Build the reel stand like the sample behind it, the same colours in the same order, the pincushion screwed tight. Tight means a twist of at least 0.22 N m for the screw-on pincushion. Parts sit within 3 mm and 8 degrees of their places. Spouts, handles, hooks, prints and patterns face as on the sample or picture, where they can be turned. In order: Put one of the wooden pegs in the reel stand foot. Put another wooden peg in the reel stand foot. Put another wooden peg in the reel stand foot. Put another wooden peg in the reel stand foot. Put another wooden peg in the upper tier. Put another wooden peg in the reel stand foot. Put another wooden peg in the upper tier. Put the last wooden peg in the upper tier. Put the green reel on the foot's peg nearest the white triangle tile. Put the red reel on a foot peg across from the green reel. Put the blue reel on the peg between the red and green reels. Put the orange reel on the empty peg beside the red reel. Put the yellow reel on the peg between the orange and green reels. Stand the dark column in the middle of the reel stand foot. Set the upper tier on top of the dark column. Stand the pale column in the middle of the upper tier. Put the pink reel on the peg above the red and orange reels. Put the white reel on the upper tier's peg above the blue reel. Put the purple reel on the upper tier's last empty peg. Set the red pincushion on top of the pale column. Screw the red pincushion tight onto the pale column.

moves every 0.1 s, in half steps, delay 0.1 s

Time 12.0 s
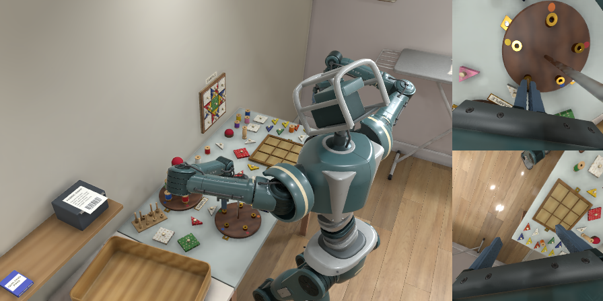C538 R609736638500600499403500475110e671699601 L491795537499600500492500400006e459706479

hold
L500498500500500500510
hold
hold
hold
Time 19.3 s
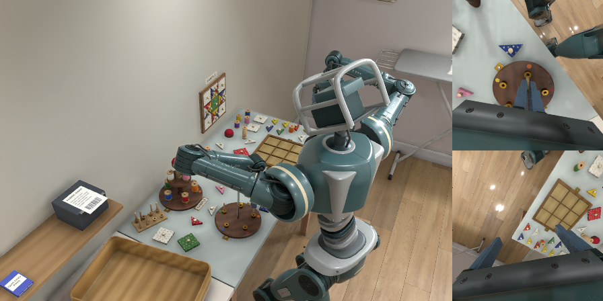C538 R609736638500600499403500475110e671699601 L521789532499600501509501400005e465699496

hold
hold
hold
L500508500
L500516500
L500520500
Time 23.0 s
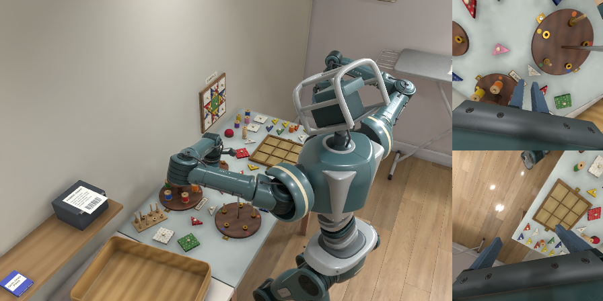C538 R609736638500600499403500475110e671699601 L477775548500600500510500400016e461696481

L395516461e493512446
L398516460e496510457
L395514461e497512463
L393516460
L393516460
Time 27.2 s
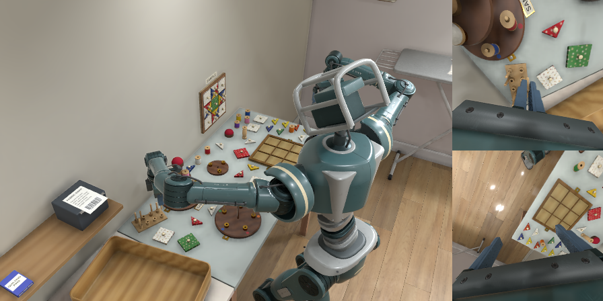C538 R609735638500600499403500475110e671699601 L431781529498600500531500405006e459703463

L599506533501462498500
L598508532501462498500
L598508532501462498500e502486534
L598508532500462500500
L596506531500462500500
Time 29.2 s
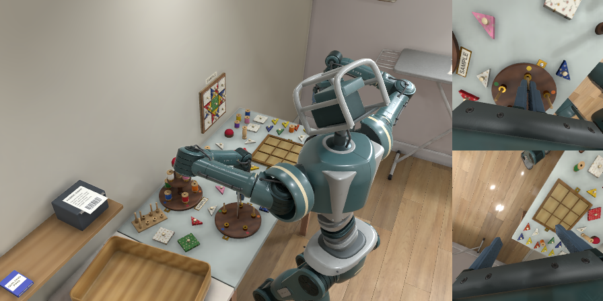C538 R609736638500600499403500475110e671699601 L508791546499600501597501474006e465701496

L501520498
L500522500
L500524500
L500524500
L500520500
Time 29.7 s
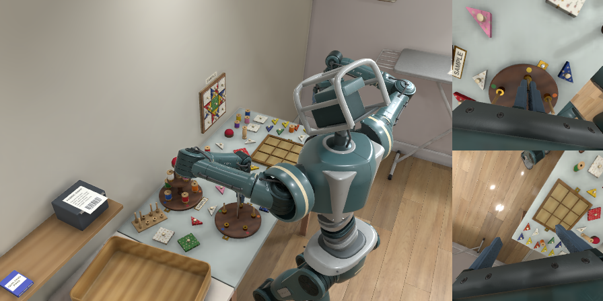C538 R609735638500600499403500475110e671699601 L508795545499600501597501475006e465703497

L498514499
L498508499
L498500499
L498498499
hold
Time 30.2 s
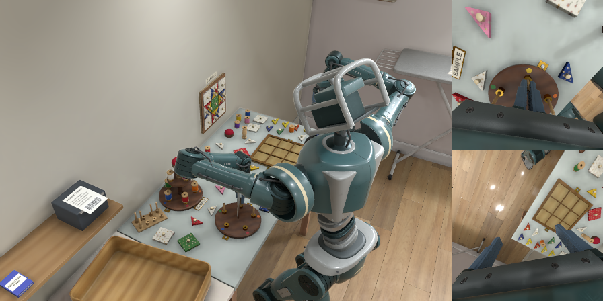C538 R609736638500600499403500475110e671699601 L508795546500600501597500475006e465704497

hold
hold
L500498500499500502510
hold
hold
hold
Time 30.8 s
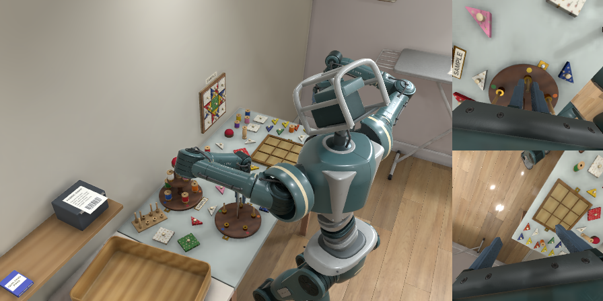C538 R609736638500600499403500475110e671699601 L508795546499600500597501475016e465704497

L500498500
L500484500
L500464500e499474490
L497436501e501458484
L488418500e497450470
L458424500
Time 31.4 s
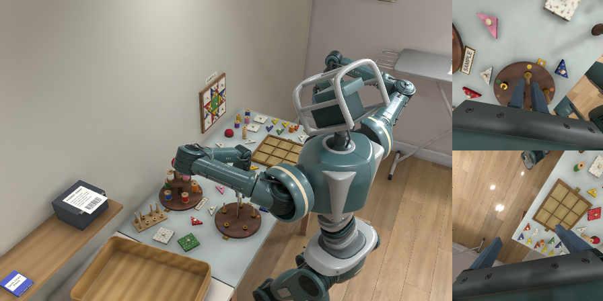C538 R609735638500600499403500475110e671699601 L507783546499600500597501475016e465696493

L426448501
L405478502
L394498500
L393510490500500500500
L393512483
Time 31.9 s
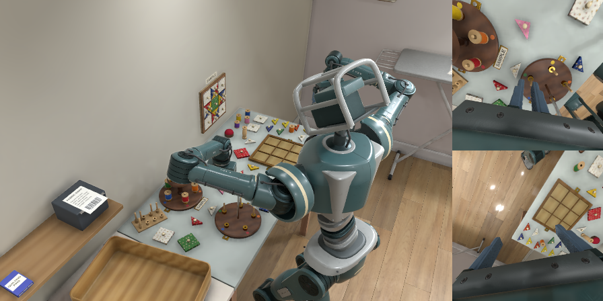C538 R609736638500600499403500475110e671699601 L483777545499600500597501475016e461696478

L393512476e493512451
L396512471e495510455
L398510467e496512453
L398512463e498512458
L397510465
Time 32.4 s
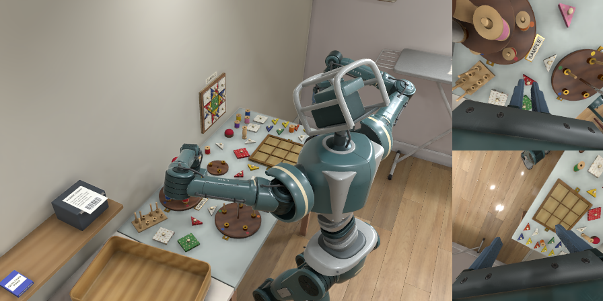C538 R609736638500600499403500475110e671699601 L458779537499600500597500475016e459699468

L397510465
L397512465
L397512465
L396510464
L397510465
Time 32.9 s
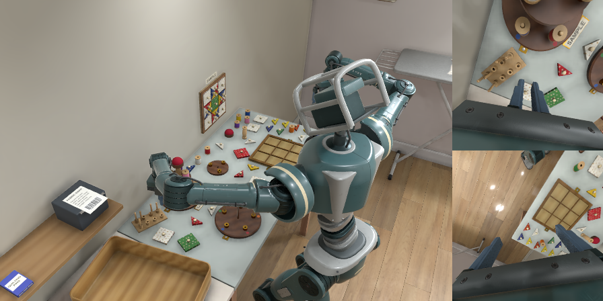C538 R609736638500600499403500475110e671699601 L430782527500600499597500475016e459703462

L399510466
L407510468
L433512475
L463514487
L483510497
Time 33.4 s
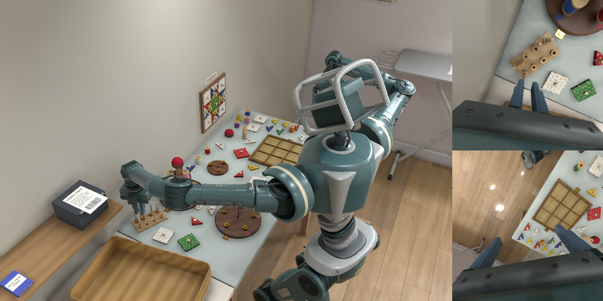C538 R609736638500600499403500475110e671699601 L409785519500600499597500475016e458708467

L494504499
hold
hold
hold
L500510500
L500522500502502501500e499500509
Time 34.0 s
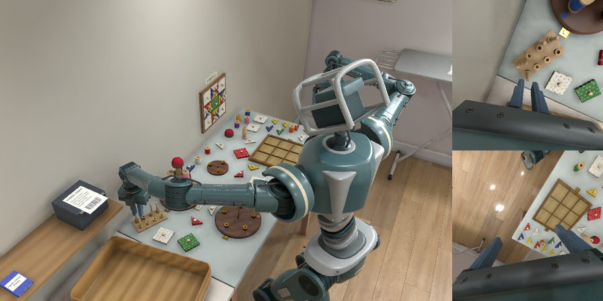C538 R609736638500600499403500475110e671699601 L407786518500600499597500475016e458709468

L500536500e499508509
L499542502
L500538500
L500526500
L500514500
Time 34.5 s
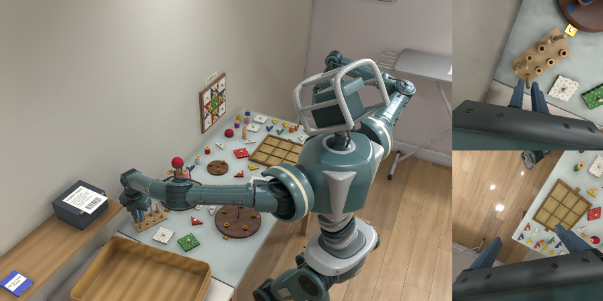C538 R609736638500600499403500475110e671699601 L407795518499600500597501474016e458713471

L500506500
hold
hold
L500500500500498500484
hold
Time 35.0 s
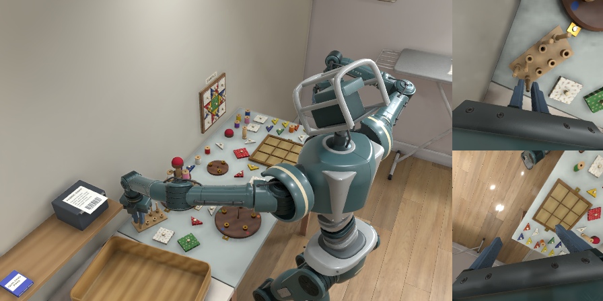C538 R609736638500600499403500475110e671699601 L407797518499600500597501474016e459714471

hold
hold
hold
hold
L500486500
L500466500
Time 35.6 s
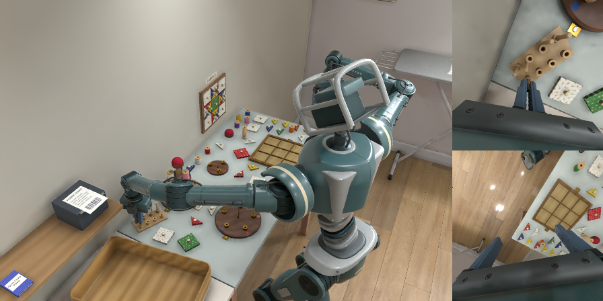C538 R609736638500600499403500475110e671699601 L407797518499600500597501475006e459714471

L503438499
L511422497500498500500
L545434488498488499500
L581460480498476499500
L605486475501470498500
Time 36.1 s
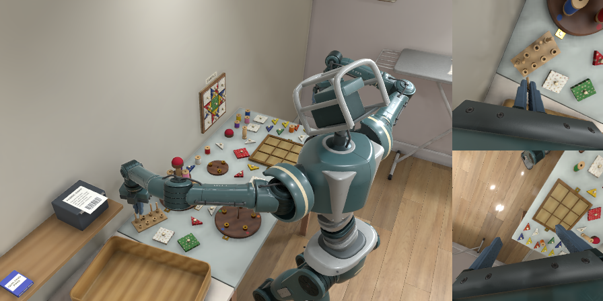C538 R609736638500600499403500475110e671699601 L411782518499600500598501478006e459706463

L613500473501468498500e514506417
L613508473499468497500
L613508473499468497500
L613508473501466498500
L613510473501466498500
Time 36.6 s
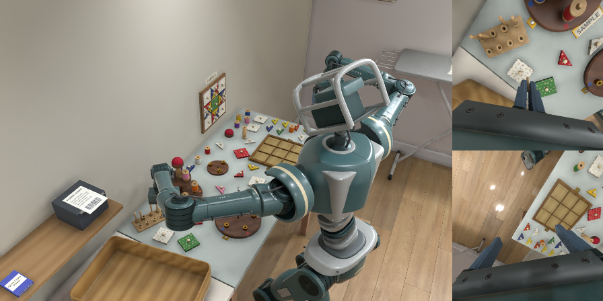C538 R609736638500600499403500475110e671699601 L440781511499600500600501506006e463706443

L613510473499468497500
L612508475499468497500
L612508475498468499500
L612508478500468500500
L612508490501468498500
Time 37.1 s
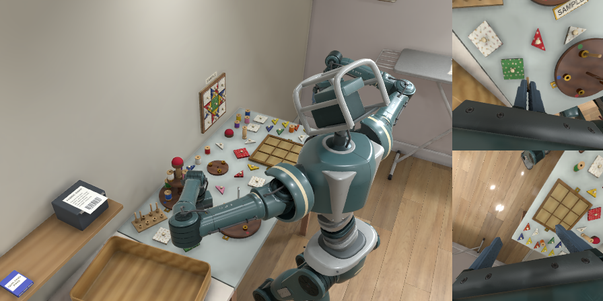C538 R609736638500600499403500475110e671699601 L472783504498600501592501538006e467710431

L613508504499466497500
L610508524498468499500
L603508538500470500500
L600510548500470500500
L591514547501472498500e481506644
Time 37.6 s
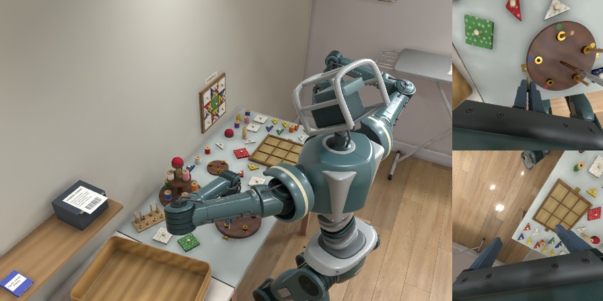C538 R609736638500600499403500475110e671699601 L498785508498600501580501560006e461709447

L561522531501482498500e493512599
L527528514501492498500e498514548
L506520501e503512514
L500508500500498500500
hold
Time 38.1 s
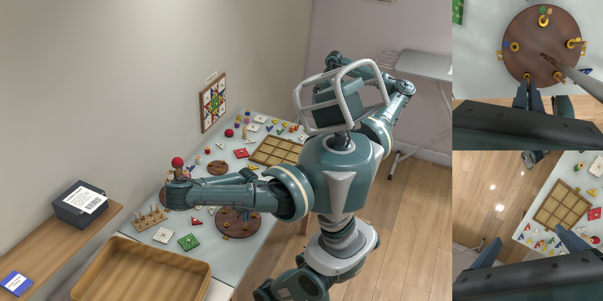C538 R609736638500600499403500475110e671699601 L512791515499600501571500571006e458712469

hold
L498502499
L497506498
L498510499
L500514500
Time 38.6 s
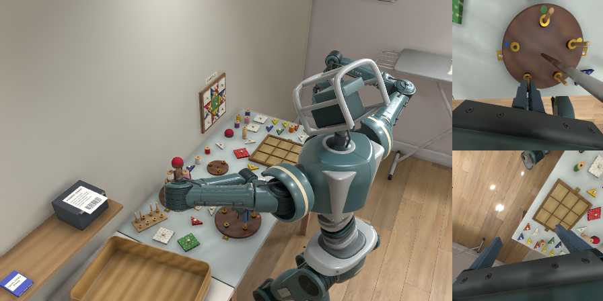C538 R609736638500600499403500475110e671699601 L512792515498600501570500571006e458713469

L500518500
L500520500
L500522500
L497522501
L497518501
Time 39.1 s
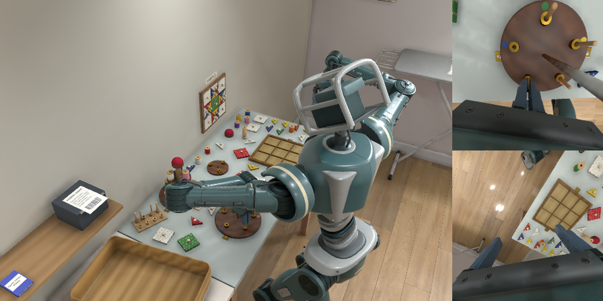C538 R609736638500600499403500475110e671699601 L512795515498600501571500571006e458715469

L498514499
L498506499
L498498499
L498496499
hold
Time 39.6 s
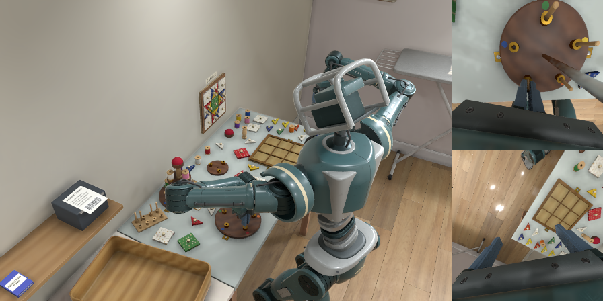C538 R609736638500600499403500475110e671699601 L512795515499600501571500571006e458715469

hold
hold
L500496500499500502510
hold
hold
hold
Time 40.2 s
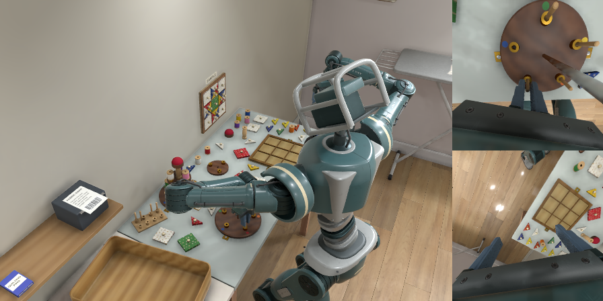C538 R609735638500600499403500475110e671699601 L512795515498600501570500571016e458715469

L500498500
L497486501
L495468504
Re500502500 L486440510e500460486
L476420516500498500500e501450475
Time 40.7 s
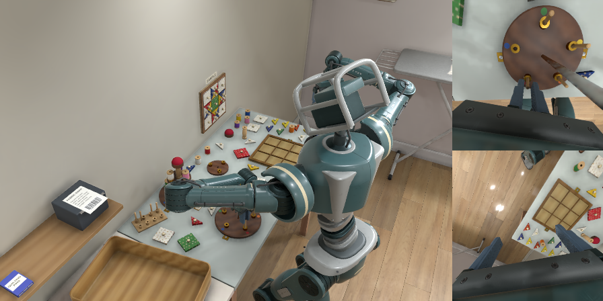C538 R609736638500600499403500475110e671699601 L511790516498600501570501571016e458713468

L454420521500490500500e504454460
L431438523500482500500
L411470525498474499500
L403498527498468499500
L398512528500464500500
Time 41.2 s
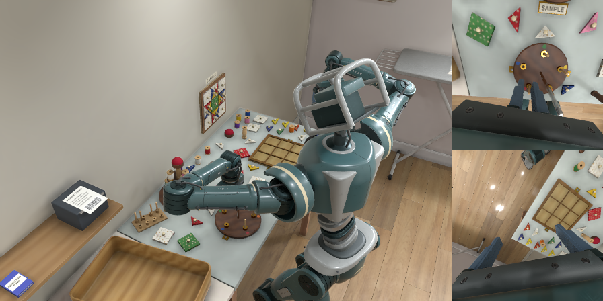C538 R609736638500600499403500475110e671699601 L494775521499600500559501581016e459704458

L396516527500462500500
L396514527500464500500e500502500
L396514527502464501500e500500504
L396514527501462503500e498502515
L396514527499462502500e496506521
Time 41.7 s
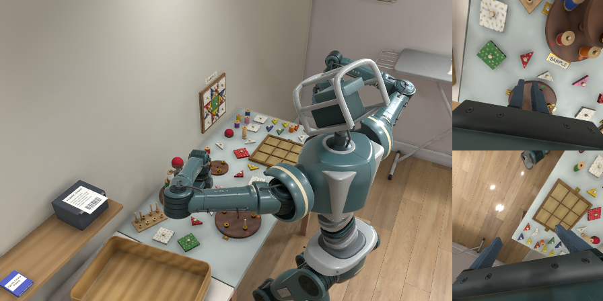C538 R609736638500600499403500475110e671699601 L466779528499600500528500596016e460705455

L398514528500464500500e496502533
L396516527502464501500e497504536
L398514528501464503500e497510543
L398514528499464502500
R500500500 L398514528500466500500
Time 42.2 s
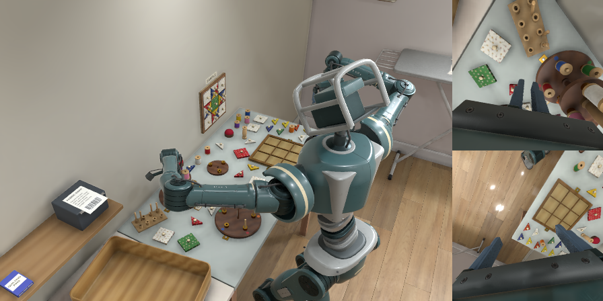C538 R609736638500600499403500475110e671699601 L439782535499600500495500600016e459707464

L407514525502468501500
L435514518501476503500
L462514512501486503500
L485510505
hold
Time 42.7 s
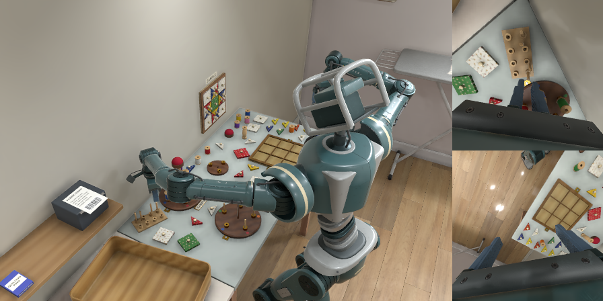C538 R609736638500600499403500475110e671699601 L421786539499600500474500596016e459711477

L500500500
hold
L500502500
L500510500
L500522500498500499500
L499534502
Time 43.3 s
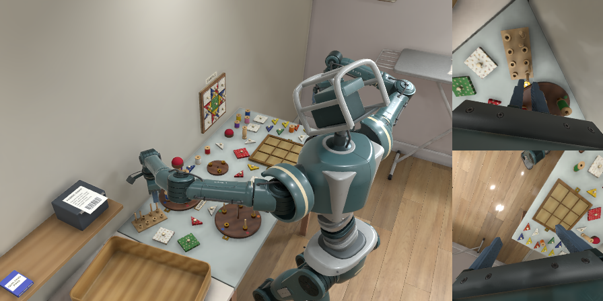C538 R609736638500600499403500475110e671699601 L421788539499600499474500596016e459713478

L501544503
L502538501
L501526498
L500514500
L500508500
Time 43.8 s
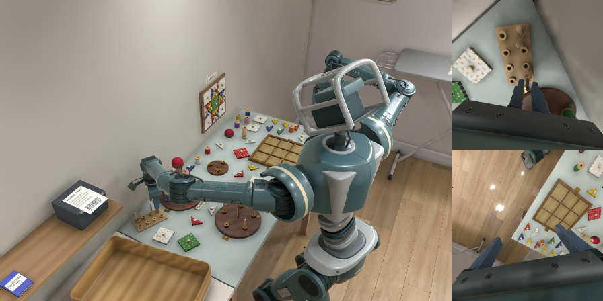C538 R609736638500600499403500475110e671699601 L421796540499600499474501596016e460716480

hold
hold
L500500500500500500484
hold
hold
hold
